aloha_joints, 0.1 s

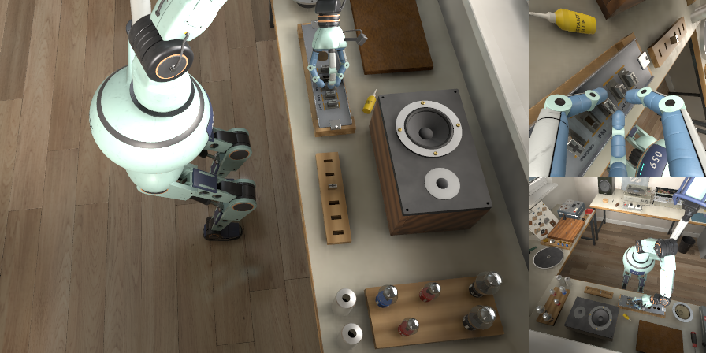R joints -23 32 112 -50 62 -146, 380 6 64, -4 -70 -72, -88 -32 36, 28, tips 0 -24 146, 17 10 145, -19 12 146. Torso joints 195. Base. Camera 135 -799 1202, 3 43 -90, 99 -11 -2
[-0.401, 0.550, 1.958, -0.871, 1.091, -2.550, 0.20, 0.000, -0.024, 0.146, 0.017, 0.010, 0.145, -0.019, 0.012, 0.146, 0.195, 0.000, 0.000, 0.000]

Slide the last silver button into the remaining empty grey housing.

[-0.400, 0.518, 1.966, -0.863, 1.105, -2.571, 0.23, 0.000, -0.025, 0.146, 0.021, 0.011, 0.146, -0.021, 0.012, 0.147, 0.195, 0.000, 0.000, 0.000]
